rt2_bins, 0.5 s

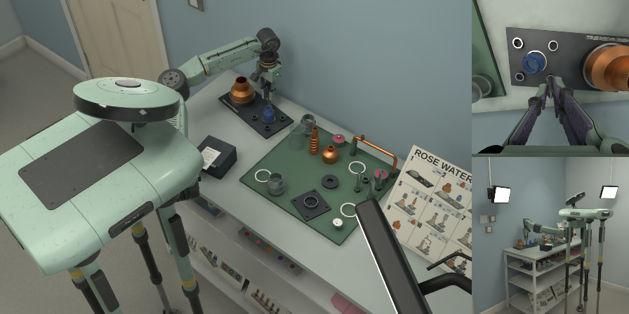R 783 187 95, 0 0 -100, 0 100 0, 11. Base. Camera -257 -909 1442, 41 53 -75, 74 -67 -7

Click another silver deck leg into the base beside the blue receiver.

0 128 128 128 128 130 128 195 128 128 128
